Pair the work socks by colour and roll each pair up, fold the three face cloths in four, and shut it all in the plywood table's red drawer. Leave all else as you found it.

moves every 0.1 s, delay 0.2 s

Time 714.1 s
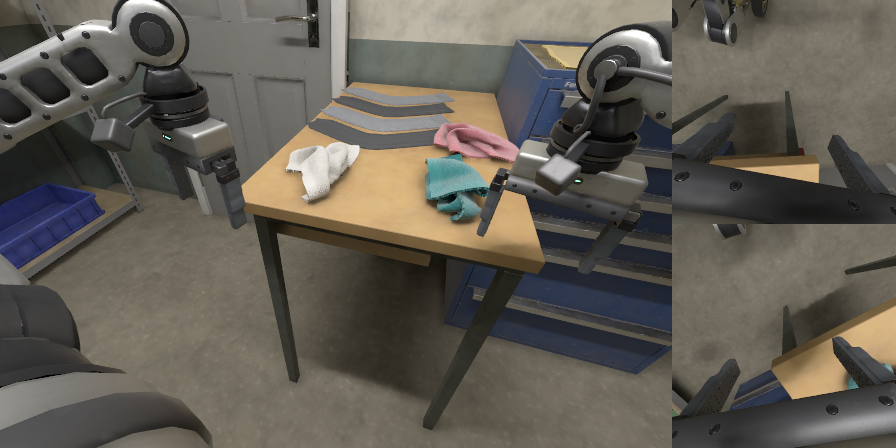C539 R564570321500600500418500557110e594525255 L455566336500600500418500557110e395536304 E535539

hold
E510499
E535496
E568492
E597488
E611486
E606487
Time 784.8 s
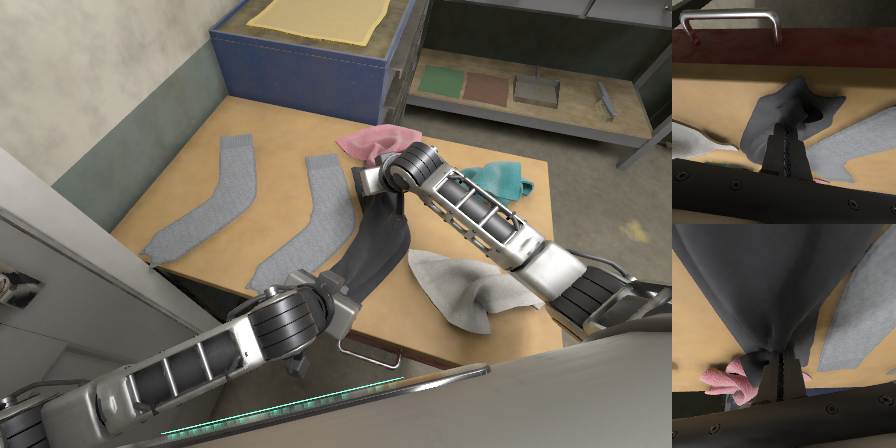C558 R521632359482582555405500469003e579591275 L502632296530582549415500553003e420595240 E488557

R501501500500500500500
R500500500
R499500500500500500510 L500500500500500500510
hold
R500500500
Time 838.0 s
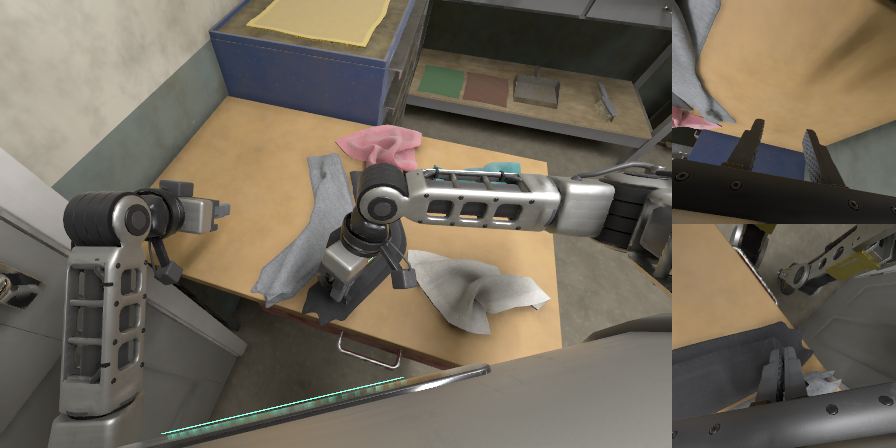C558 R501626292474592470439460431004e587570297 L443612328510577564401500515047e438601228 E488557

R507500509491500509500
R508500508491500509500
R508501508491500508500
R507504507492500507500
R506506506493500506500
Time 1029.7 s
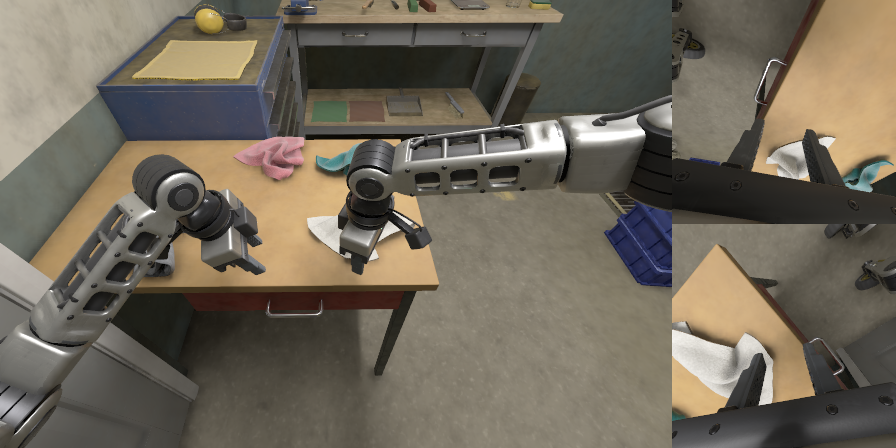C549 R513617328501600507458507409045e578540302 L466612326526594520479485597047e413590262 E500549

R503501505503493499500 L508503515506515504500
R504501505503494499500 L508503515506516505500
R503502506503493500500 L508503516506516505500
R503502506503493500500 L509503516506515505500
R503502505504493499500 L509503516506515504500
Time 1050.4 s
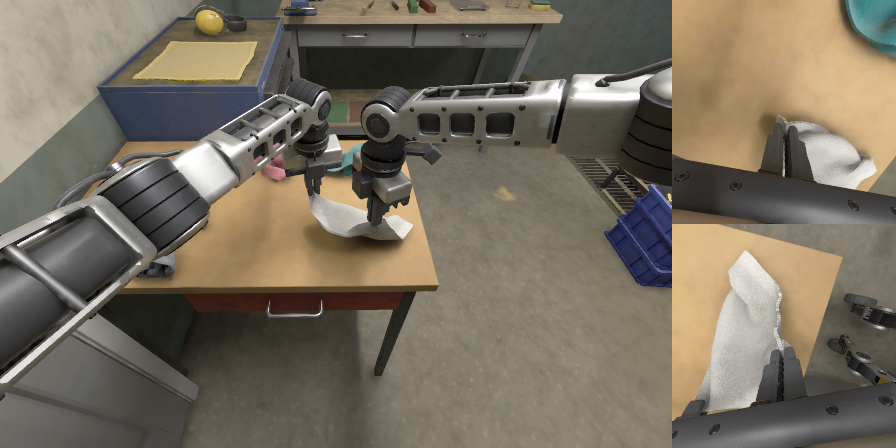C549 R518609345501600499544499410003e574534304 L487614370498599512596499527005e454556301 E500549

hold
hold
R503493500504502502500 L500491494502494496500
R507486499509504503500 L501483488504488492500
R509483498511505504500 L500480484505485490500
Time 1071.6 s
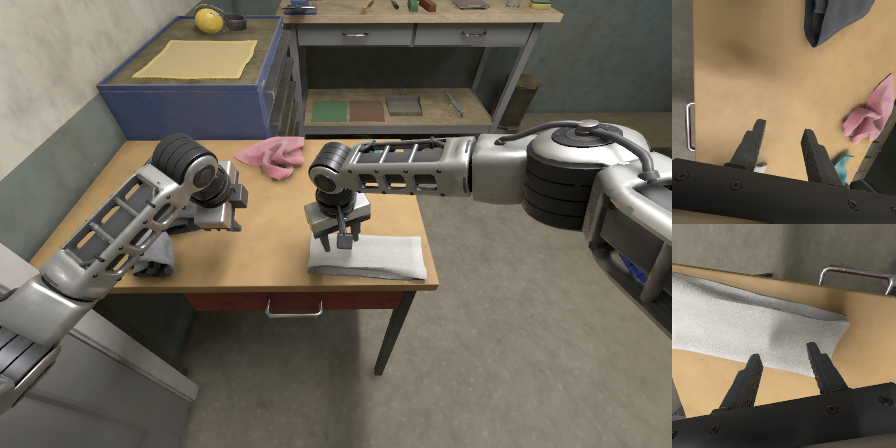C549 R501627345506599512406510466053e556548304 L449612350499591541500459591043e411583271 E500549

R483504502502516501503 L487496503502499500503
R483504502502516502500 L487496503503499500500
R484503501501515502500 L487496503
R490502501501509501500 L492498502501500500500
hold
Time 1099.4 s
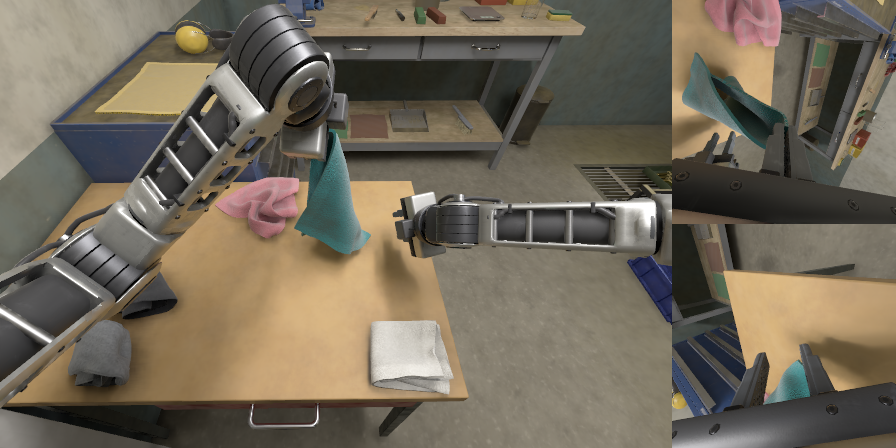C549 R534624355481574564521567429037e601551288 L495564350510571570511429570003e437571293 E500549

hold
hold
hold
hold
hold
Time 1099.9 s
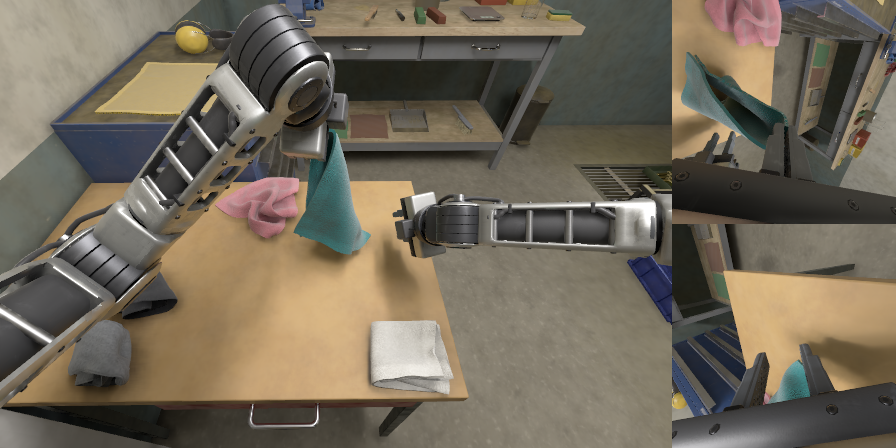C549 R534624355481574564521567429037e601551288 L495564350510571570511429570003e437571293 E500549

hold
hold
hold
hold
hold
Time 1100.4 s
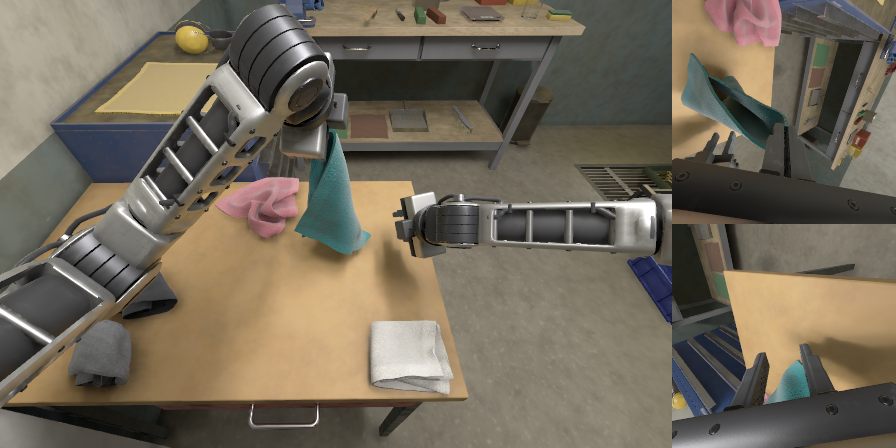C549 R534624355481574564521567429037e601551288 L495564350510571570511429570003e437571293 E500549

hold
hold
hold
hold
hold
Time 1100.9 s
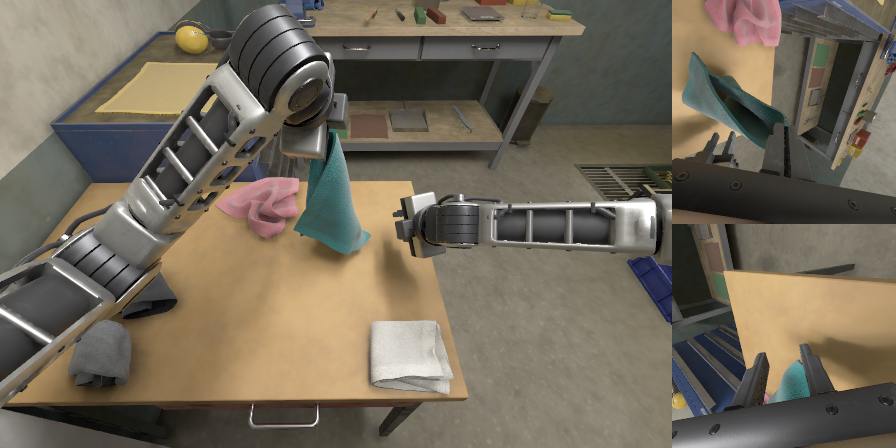C549 R534624355481574564521567429037e601551288 L495564350510571570511429570003e437571293 E500549

hold
hold
hold
hold
hold
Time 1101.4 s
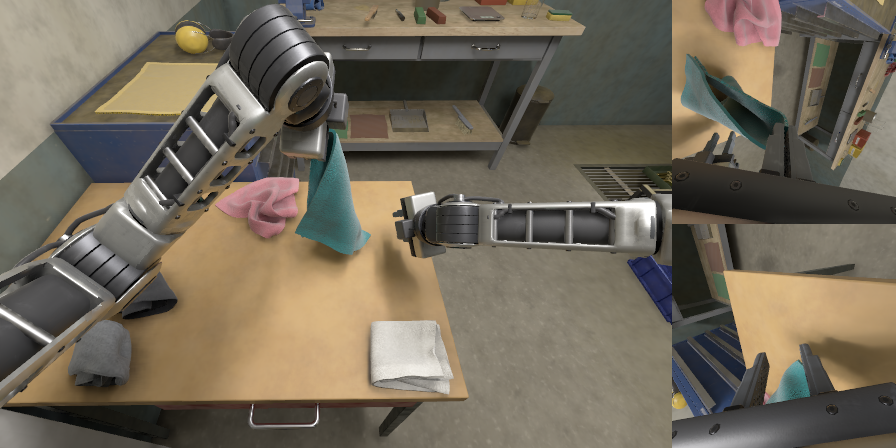C549 R534624355481574564521567429037e601551288 L495564350510571570511429570003e437571293 E500549

hold
hold
hold
hold
L500497501501503505500
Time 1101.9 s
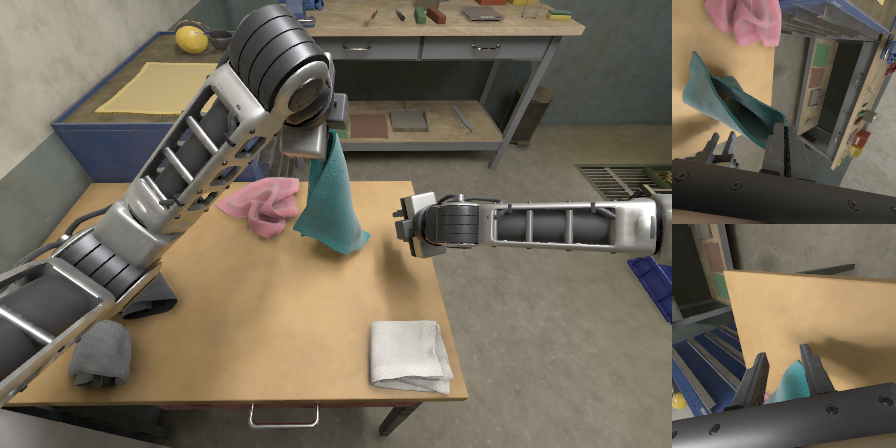C549 R534624355481574564521567429037e601551288 L495564350510571570511429570003e437571293 E500549

L500494502502506511500
L500493502502508514500
L501494502502509513500
L501494502502509513500
L500494502503508513500
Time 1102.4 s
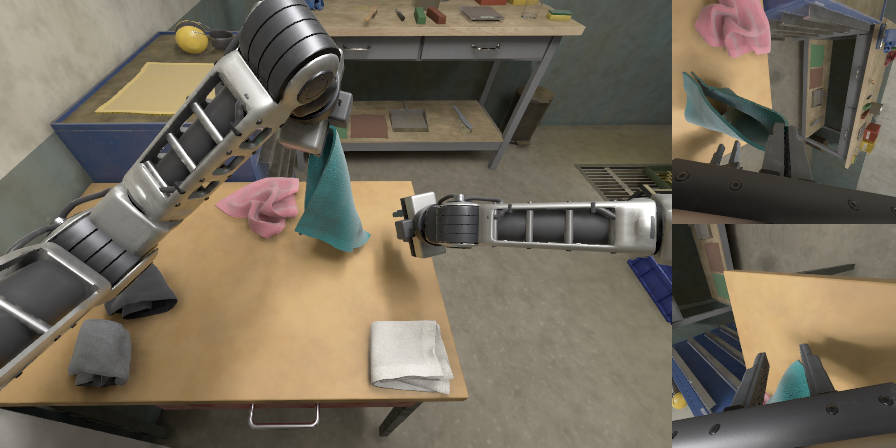C549 R534624355481574564521567429037e601551288 L495562351506570571528431567003e437568295 E500549

L500493501503508513500
L500493502502508513500
L500494502502508513500
L500494502502508513500
L500493502502509513500
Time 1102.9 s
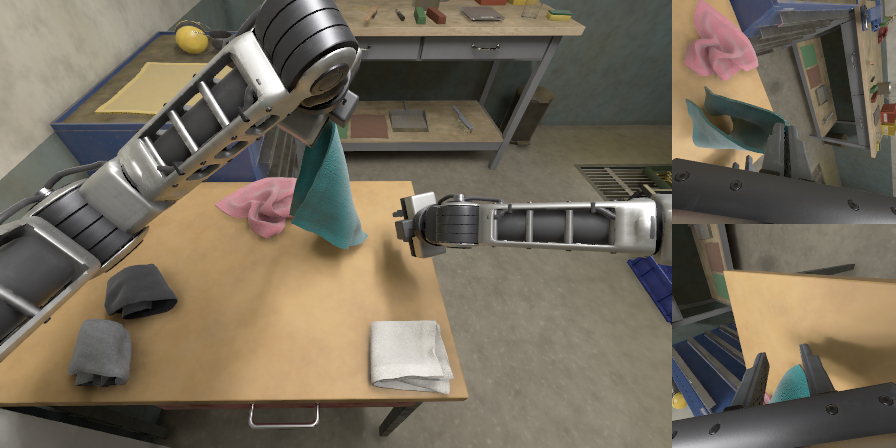C549 R534624355481574564521567429037e601551288 L495558352500568573554438557003e436561298 E500549

L500493502502509514500
L500493502502508513500
L501493502502508513500
L501493502503508513500
L501493502503508513500
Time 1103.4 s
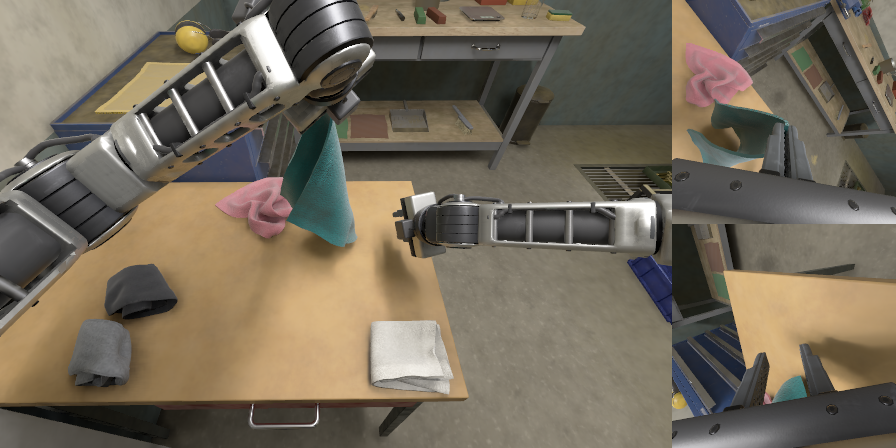C549 R534624355481574564521567429037e601551288 L495555353495565576576453545003e435554301 E500549

L500493501502509513500
L500493501502509513500
L501493502502508513500
L501493502502508513500
L501493502502508513500
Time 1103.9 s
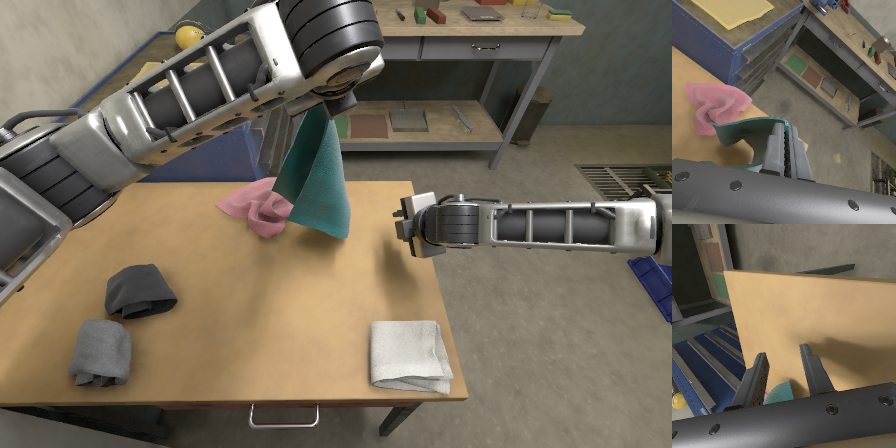C549 R534624355481574564521567429037e601551288 L495551354492560580591472530003e434548302 E500549

L501493502503508513500
L501493502503508513500
L501493502502508513500
L500496501501505508500
hold
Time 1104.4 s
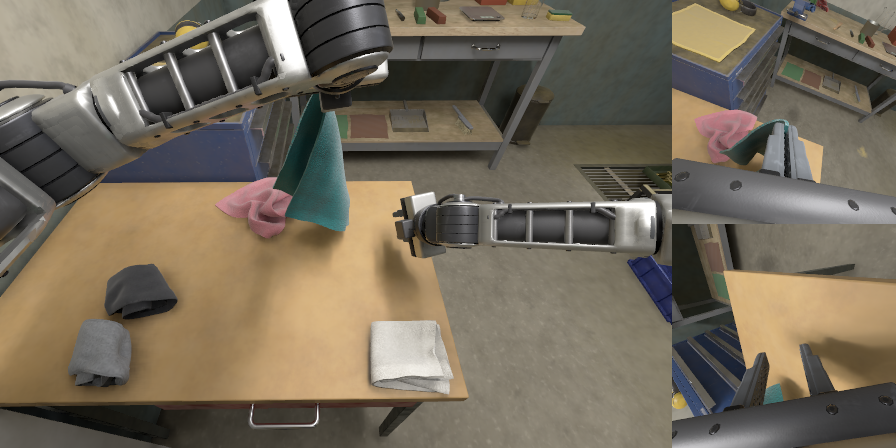C549 R534624355481574564521567429037e601551288 L496547355490554584599495515003e433541304 E500549

hold
hold
hold
hold
hold
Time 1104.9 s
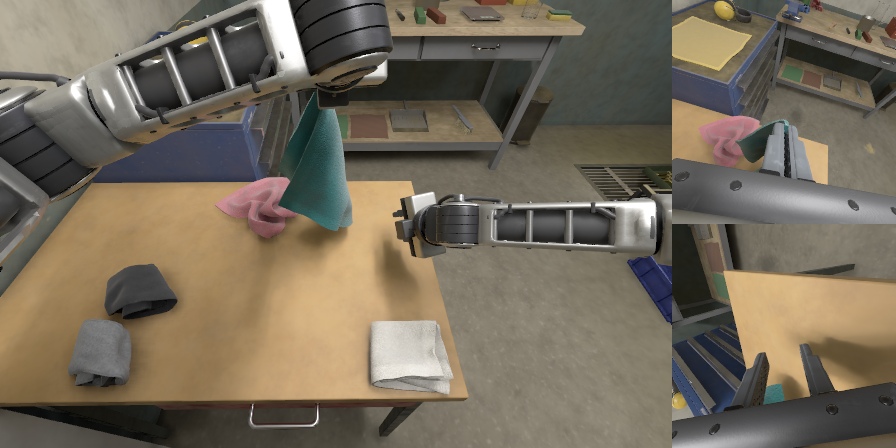C549 R534624355481574564521567429037e601551288 L496547355490553584599500512003e432540304 E500549

hold
hold
hold
hold
hold
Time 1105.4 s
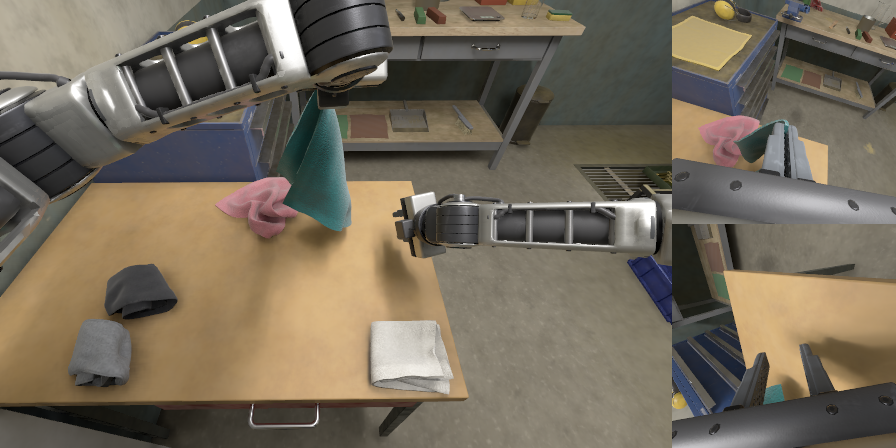C549 R534624355481574564521567429037e601551288 L496547355490553584599500512003e432540304 E500549

hold
hold
hold
hold
hold
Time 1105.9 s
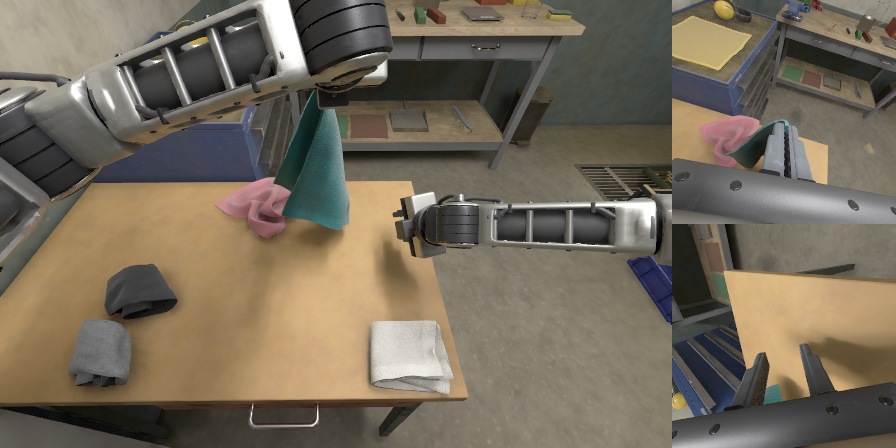C549 R534624355481574564521567429037e601551288 L496547355490553584599500512003e433540304 E500549

hold
hold
hold
hold
hold
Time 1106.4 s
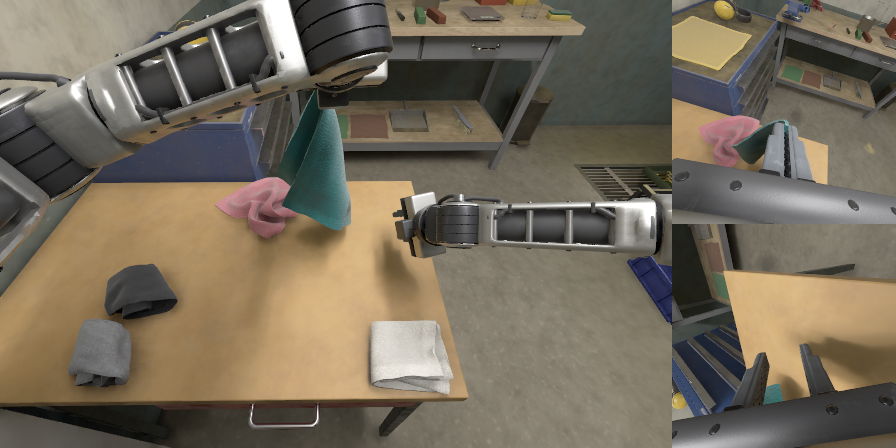C549 R534624355481574564521567429037e601551288 L496547355490553584599500512003e433540304 E500549

hold
hold
hold
hold
hold
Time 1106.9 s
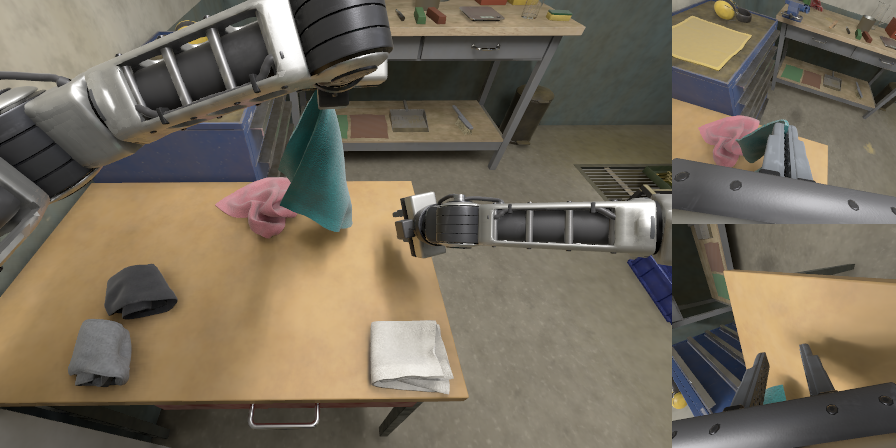C549 R534624355481574564521567429037e601551288 L496547355490553584599500512003e433540304 E500549

hold
hold
hold
hold
hold
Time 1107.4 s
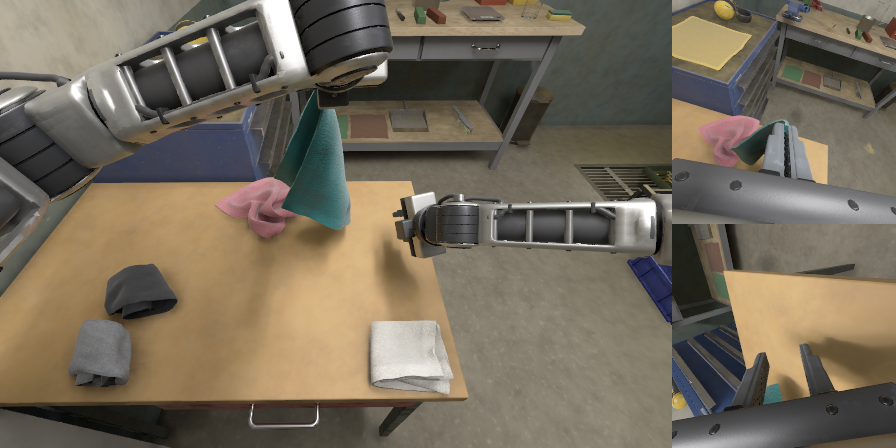C549 R534624355481574564521567429037e601551288 L496547355490553584599500512003e433540304 E500549

hold
hold
hold
hold
hold
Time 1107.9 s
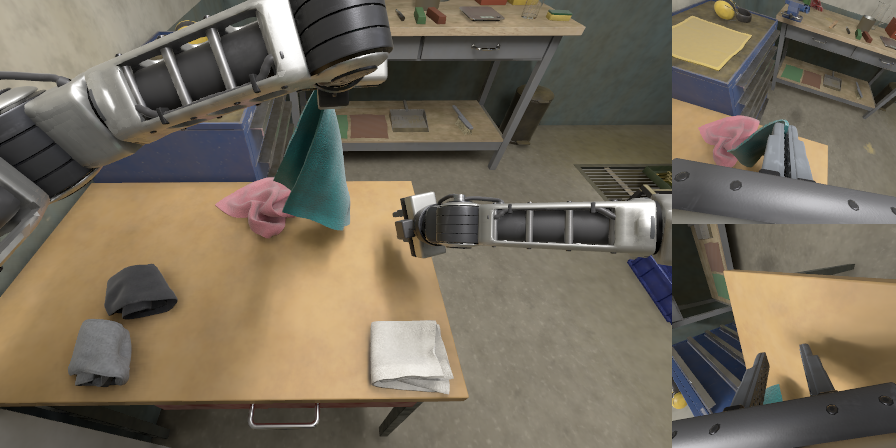C549 R534624355481574564521567429037e601551288 L496547355490553584599500512003e433540304 E500549

hold
hold
hold
hold
hold
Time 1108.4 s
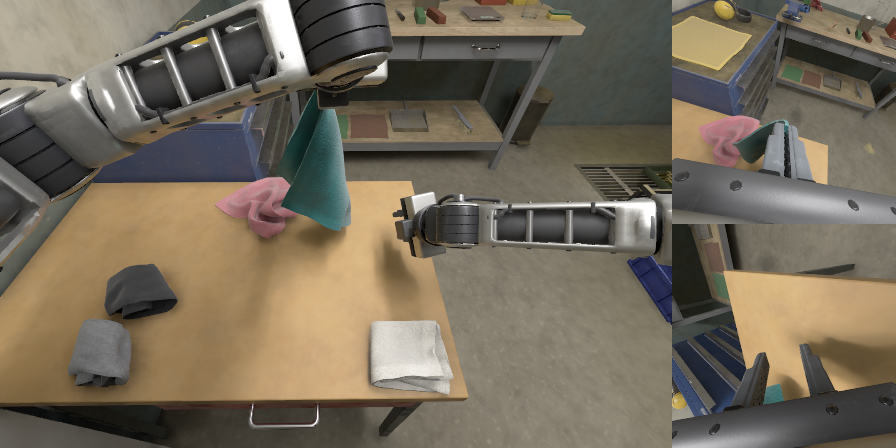C549 R534624355481574564521567429037e601551288 L496547355490553584599500512003e433540304 E500549

hold
hold
hold
hold
hold
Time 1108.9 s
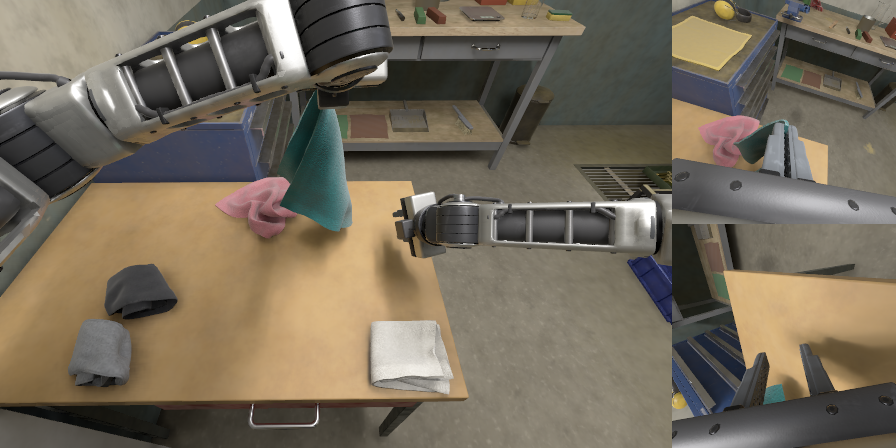C549 R534624355481574564521567429037e601551288 L496547355490553584599500512003e433540304 E500549

hold
hold
hold
hold
hold
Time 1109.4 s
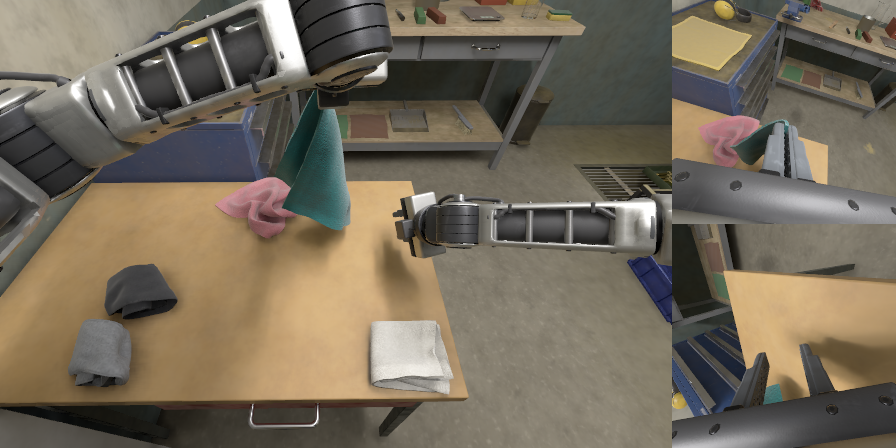C549 R534624355481574564521567429037e601551288 L496547355490553584599500512003e433540304 E500549

hold
hold
hold
R499495494502504504500 L501500501502499501500
R498491488504509509503 L501499502504498501500
R498489485505511512500 L502499502505497501500
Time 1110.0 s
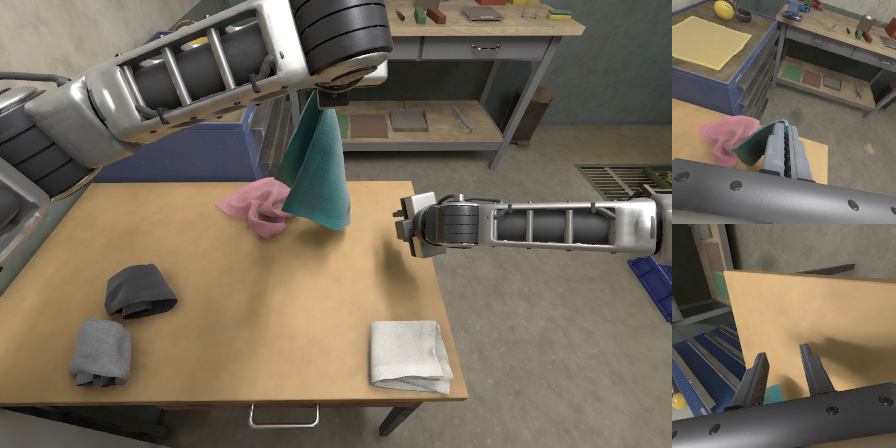C549 R534624355481574564521567429037e601551288 L496547355490553584599500512003e433540304 E500549

R498488486505510512500 L501499503506497501500
R498488486505510512500 L501499503506497501500
R498488485506511511504e506510488 L501500503505496501500
R498488485506511511500 L501500502505496501500
R497488486505510512500 L501499502505497501500
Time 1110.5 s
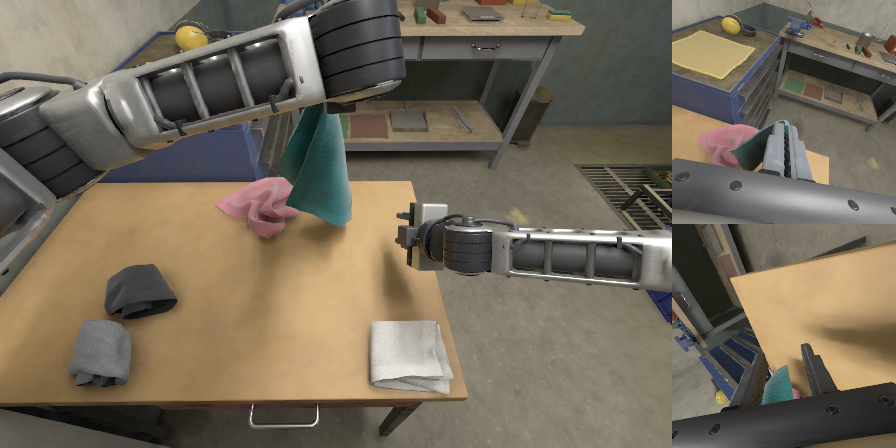C549 R533618347479565573494574433040e606557280 L496547356485545588599500517003e435540304 E500549

R498489486505510512500 L501499502505497501500
R499488485505510511504 L501499502505497502500
R499488485505510511500 L501499502505497502500
R498488485505511512500 L501499503505497501500
R498489485505511512500 L501500503505497501500
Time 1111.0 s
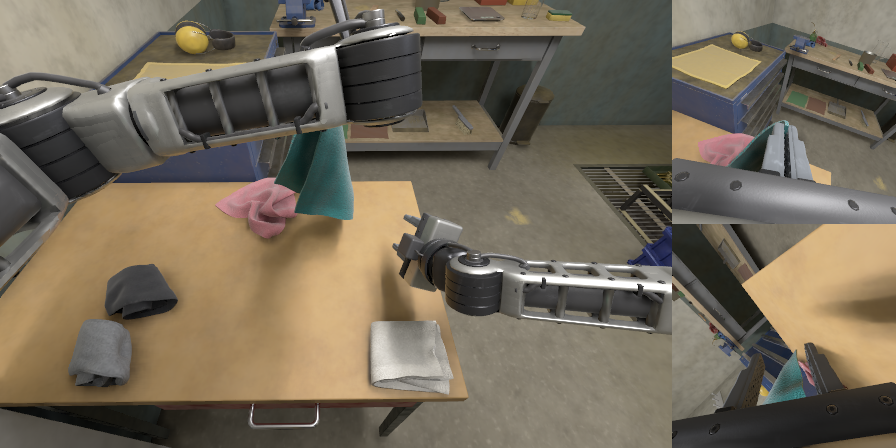C549 R532611339482553583466576445048e608563274 L497546358478536591597501523003e438540304 E500549

R497489486506510511504 L501500502505497501500
R489492490506510511500 L501499502505497501500
R480494494505510511500e477522507 L501499502504497501500
R475495495505510511500e471524509 L501500503503497501500
R475496495505511511504e469525506 L501500503504498501500
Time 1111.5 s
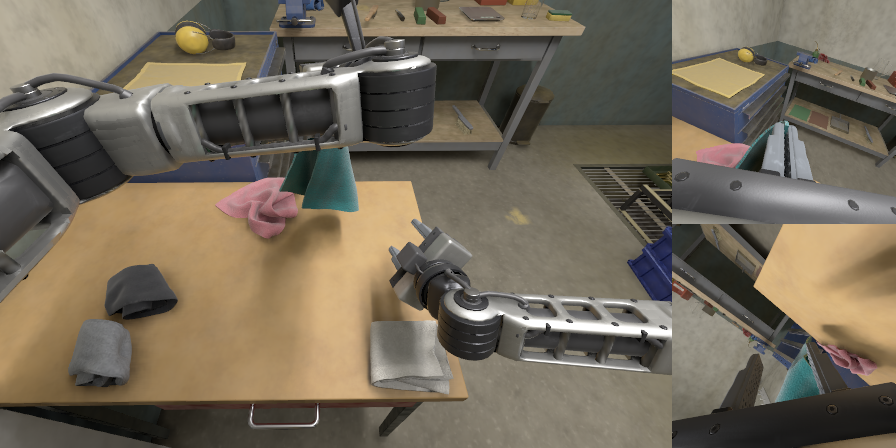C549 R530606332489541591440570461052e606571270 L497546359473527592596500528003e441540305 E500549

R476496495505511512500e467524504 L501499502504498501500
R476495495505510511500 L500500502503498501500
R476496495505510511500 L501499502503498502500
R476496495505510511504 L501499502504498502500
R476495495505510512500 L501499502504497501500
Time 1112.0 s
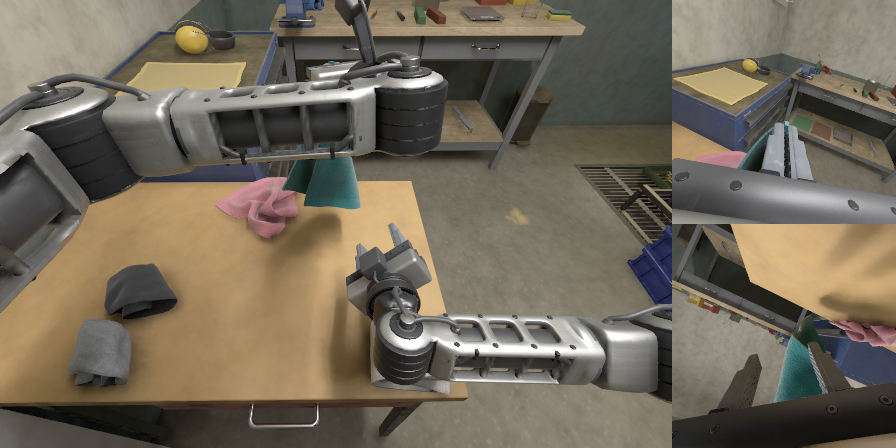C549 R516603329500531595421558481056e589583273 L498546360468520593594500533003e444540305 E500549

R476495495505510512500 L501500502503497501500
R476497497505510511500 L501500502503498501500
R476498501505510510500e463507500 L501500501503498501500
R477499503505510511500 L501500501502498501500
R477499503505509511503e463507492 L501500501502498501500
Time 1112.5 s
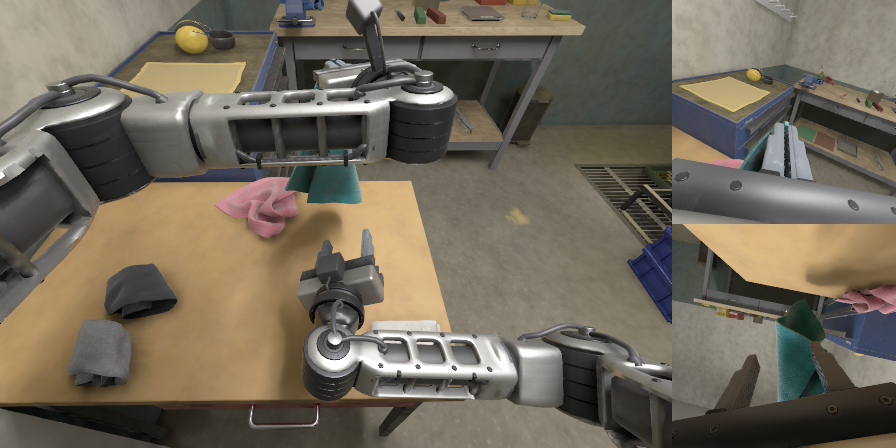C549 R505601327511524596409541500060e568592272 L498545361464514592593500537003e447540305 E500549

R477499502505509511500e462509485 L501500501503498501500
R477499502505509510500e461507484 L501500501503498501500
R477499502504509510500e462501490 L501500501503499501500
R477499502504509511500e463493499 L501500501503499501500
R477499502505510511500e464487505 L500500501502498501500
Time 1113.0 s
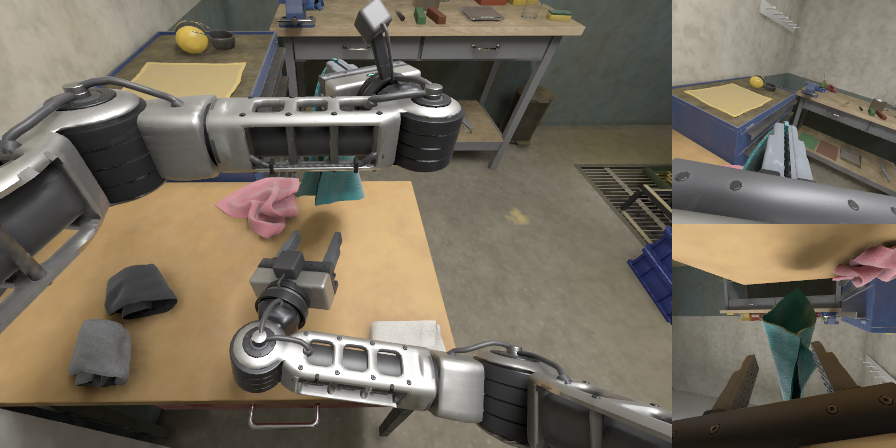C549 R491600328526518595405520523063e548596267 L499545362460508591591500541003e449540305 E500549

R478499502505509510500e467486506 L500500501502498501500
R487499502503505506500e480491504
R496500501
L501500500
hold
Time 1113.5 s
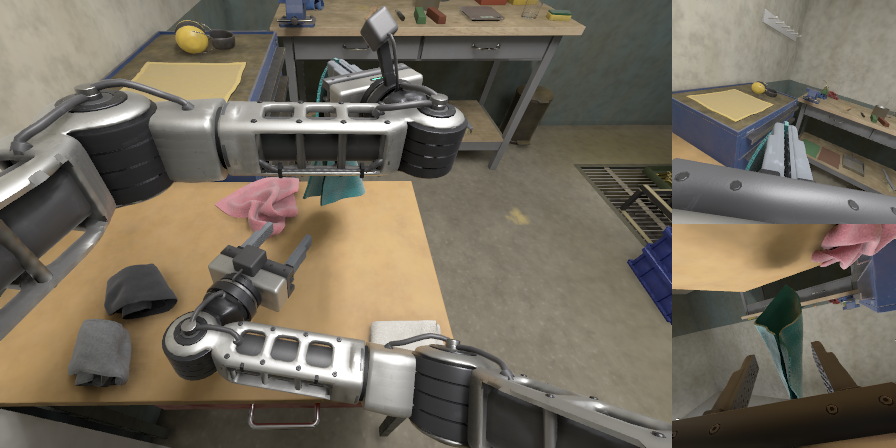C549 R480599329538516591408501538063e531591267 L499545363457504590590500543003e451540304 E500549

hold
hold
hold
hold
hold
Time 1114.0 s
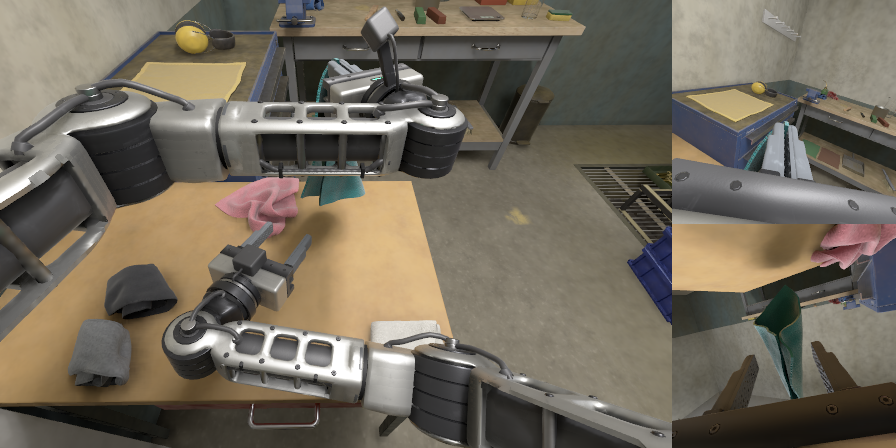C549 R480600329538517591408501538063e531591268 L499546363457504590590500543003e451540304 E500549

hold
hold
hold
hold
hold
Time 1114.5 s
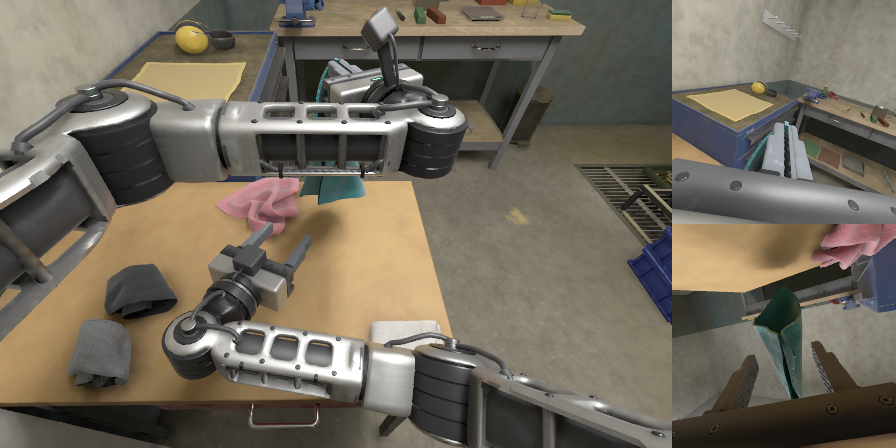C549 R480600329538517591408501538063e531591268 L499546363457504590590500543003e451540304 E500549

hold
R501500501500501500500 L501500501496500499500
R502500503500502500497 L502500501492500497500
R503500504 L502500501491500496500
R503501504501502500497 L502500500491500496500
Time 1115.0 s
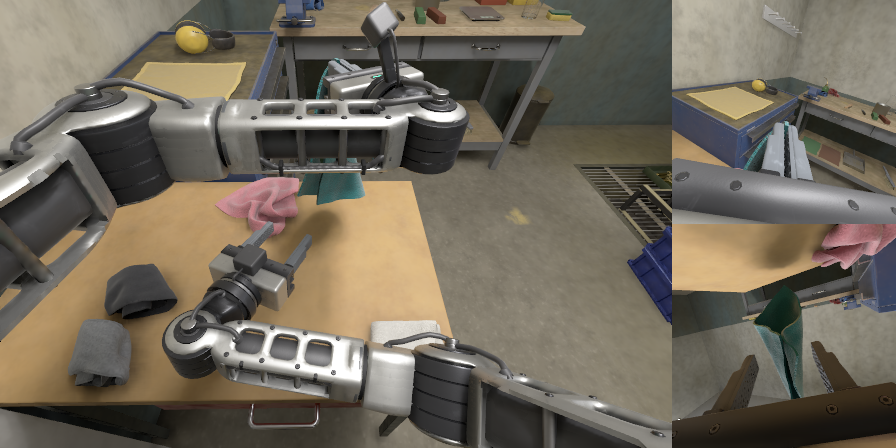C549 R480600330539517591408501539063e530591268 L500546363458508590590500543003e451540304 E500549

R503501504501502500500 L502500500491500496500
R502500504501502500500 L502500501491500495500
R502501504 L503500501491501495500
R503501503500502500496 L503500500491501496500
R503501503500502500500 L502499500491500496500
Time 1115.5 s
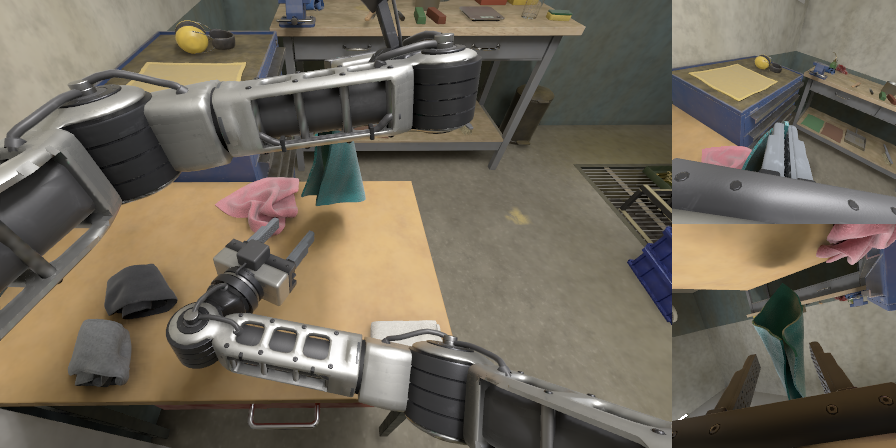C549 R482600332542515590409500542059e530590268 L501546363459527587591500542003e452539304 E500549

R502500504501502500500 L502500500491500496500
R502500503
L500500500498500499500
hold
hold
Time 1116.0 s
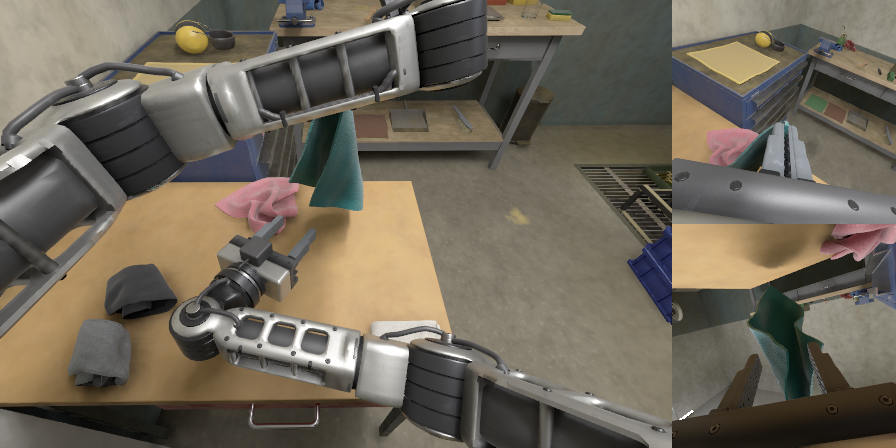C549 R483600333544515588411500545055e529589269 L502546363462540583591500542003e453538304 E500549

hold
hold
hold
hold
hold
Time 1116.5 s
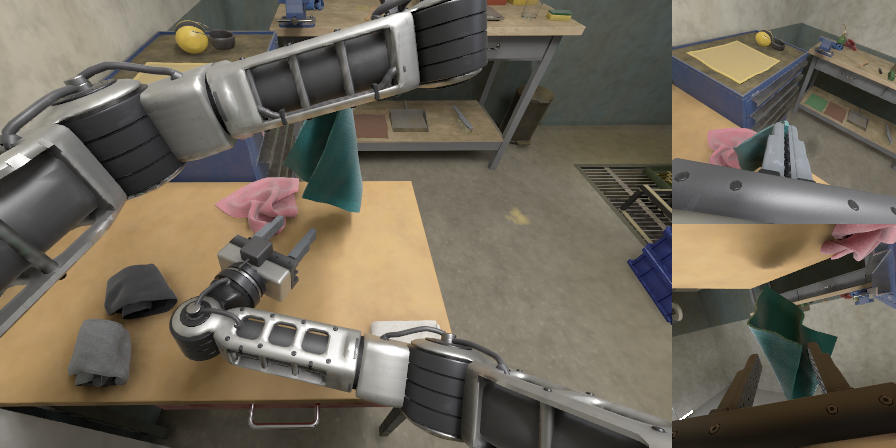C549 R483600333544515588411500545055e529589269 L502545363462541583591500542003e453538304 E500549

hold
hold
hold
hold
hold
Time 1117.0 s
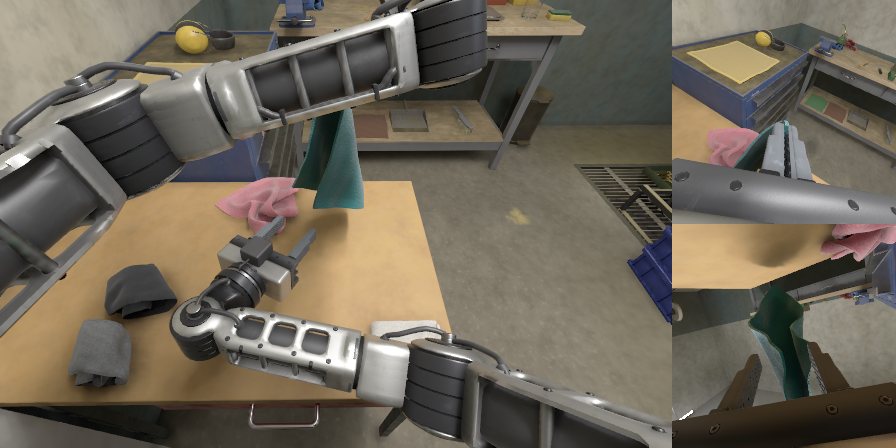C549 R483600333544515588411500545055e529589269 L502545363462541583591500542003e453538304 E500549

hold
hold
hold
hold
hold
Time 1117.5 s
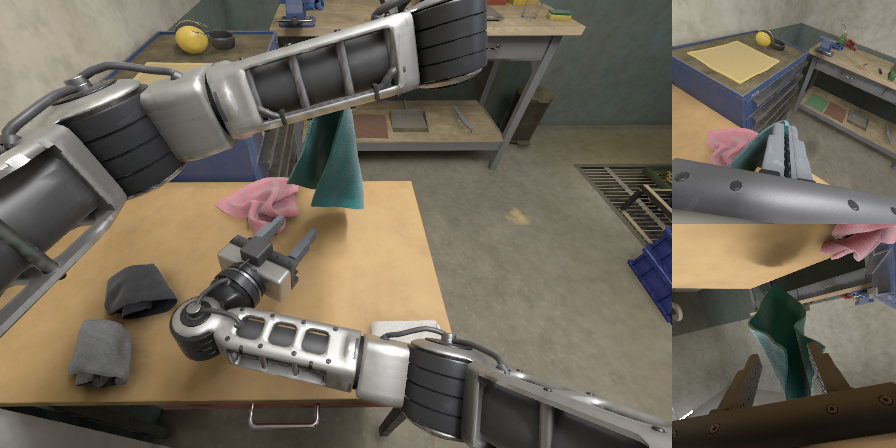C549 R483600333544515588411500545055e529589269 L502546363462541583591500542003e453538304 E500549

hold
hold
hold
hold
hold
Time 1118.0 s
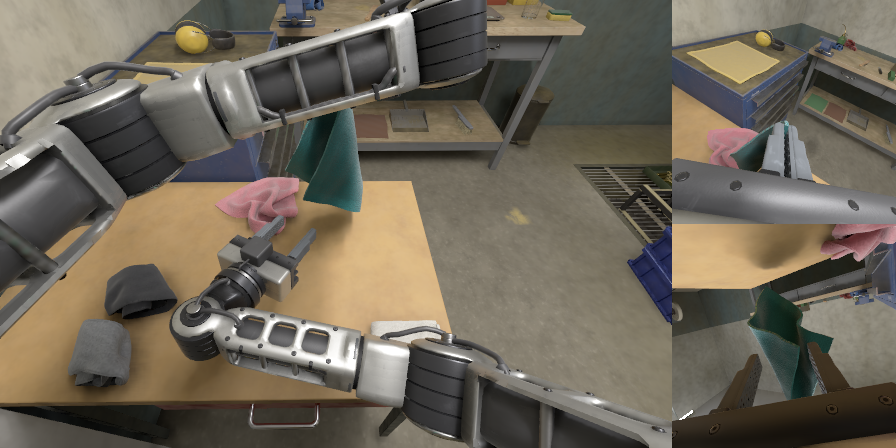C549 R483600333544515588411500545055e529589269 L502546363462541583591500542003e453538304 E500549

hold
hold
hold
hold
hold
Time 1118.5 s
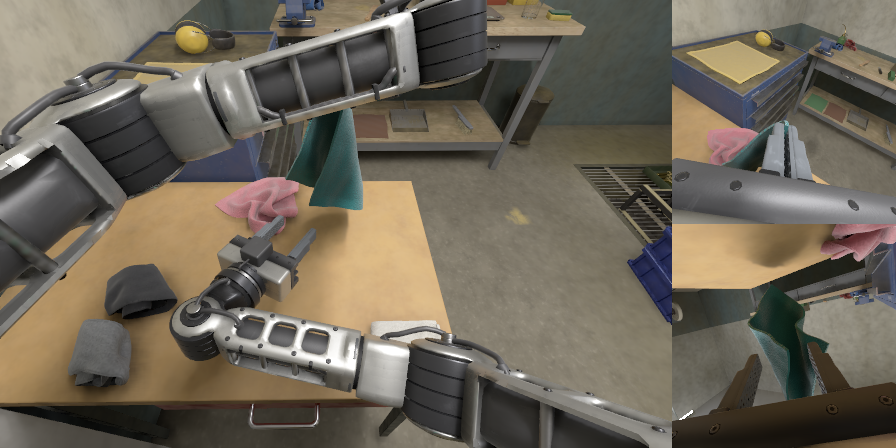C549 R483600333544515588411500545055e529589269 L502545363462541583591500542003e453538304 E500549

hold
hold
hold
hold
hold
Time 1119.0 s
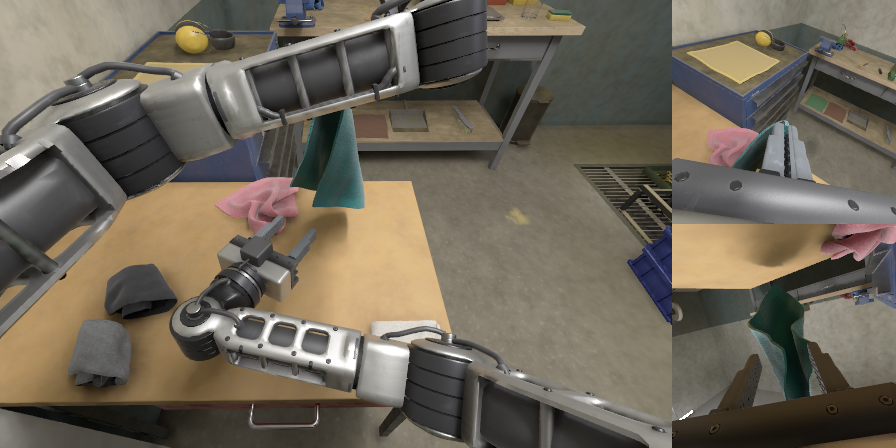C549 R483600333544515588411500545055e529589269 L502545363462541583591500542003e453538304 E500549

hold
hold
hold
hold
hold
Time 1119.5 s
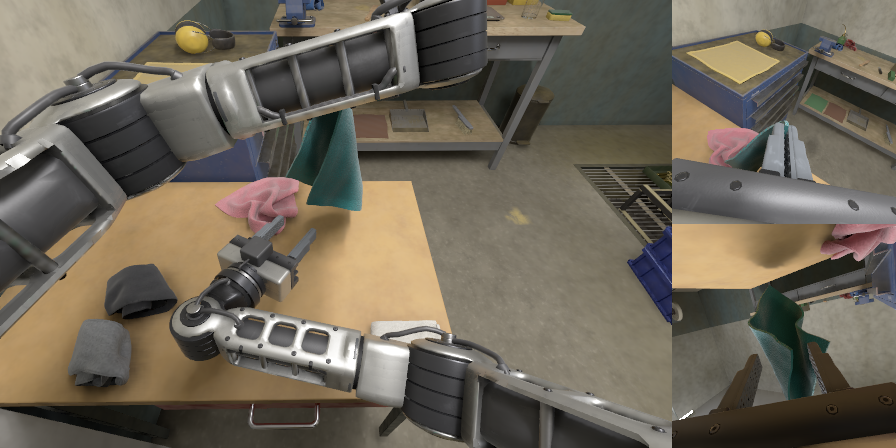C549 R483600333544515588411500545055e529589269 L502545363462541583591500542003e453538304 E500549

hold
hold
hold
hold
hold
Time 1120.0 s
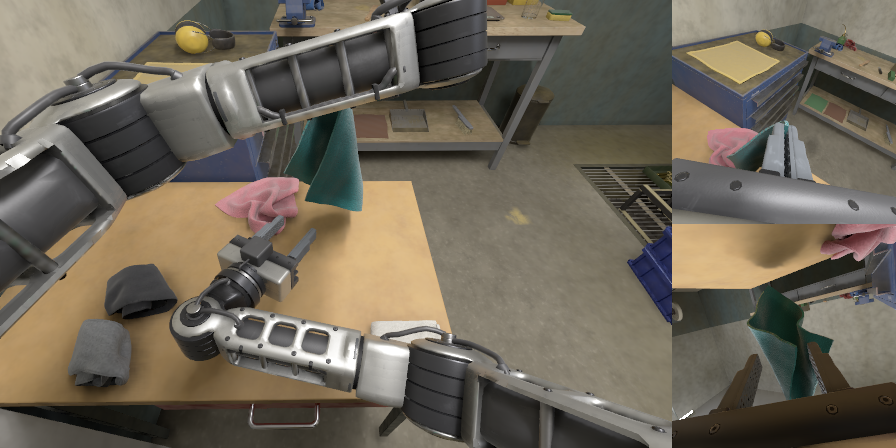C549 R483600333544515588411500545055e529589269 L502545363462541583591500542003e453538304 E500549

hold
hold
hold
hold
hold
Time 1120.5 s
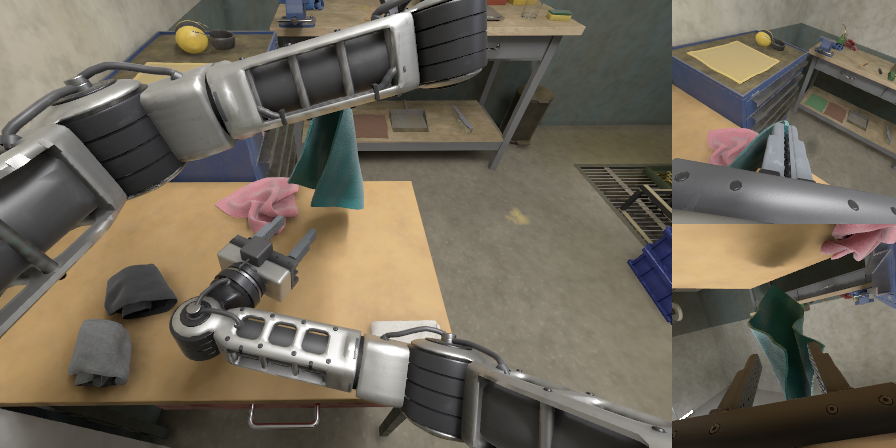C549 R483600333544515588411500545055e529589269 L502545363462541583591500542003e453538304 E500549

hold
hold
hold
hold
hold
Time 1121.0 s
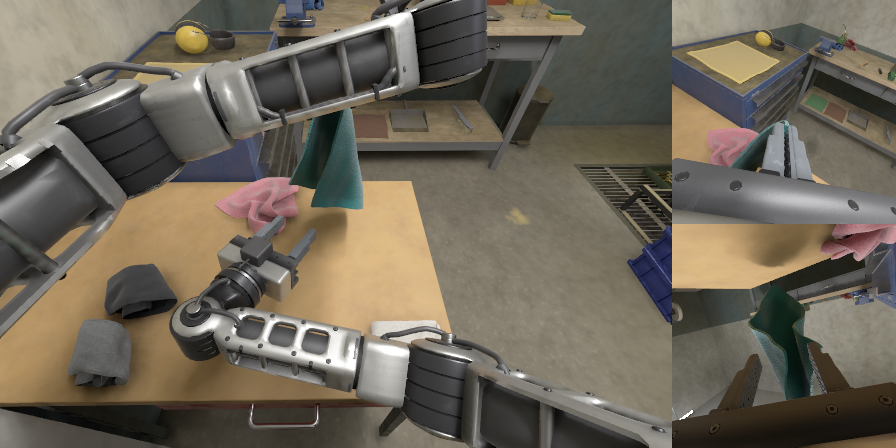C549 R483600333544515588411500545055e529589269 L502545363462541583591500542003e453538304 E500549

hold
hold
hold
hold
hold
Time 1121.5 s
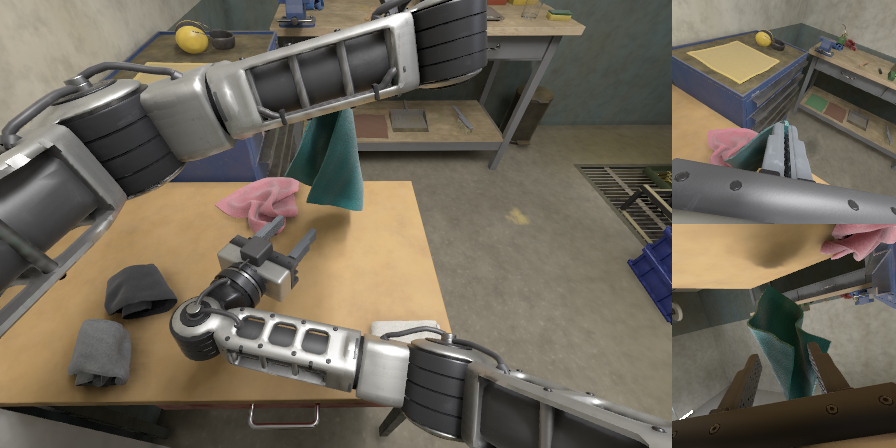C549 R483600333544515588411500545055e529589269 L502545363462541583591500542003e453538304 E500549

hold
hold
hold
hold
hold
